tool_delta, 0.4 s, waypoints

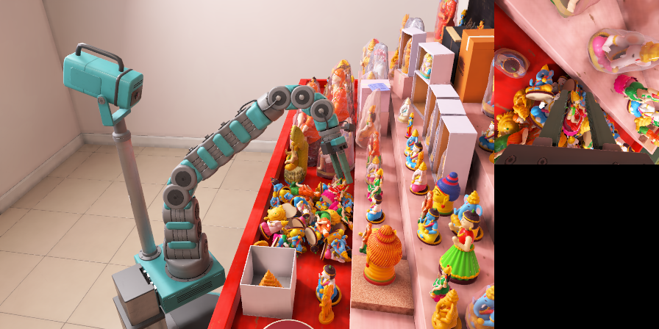R 260 742 1152, 26 88 -40, 41 -48 -78, 30. Camera 851, -4 50 87, 100 7 0

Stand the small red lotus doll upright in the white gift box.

R500500503500500500494
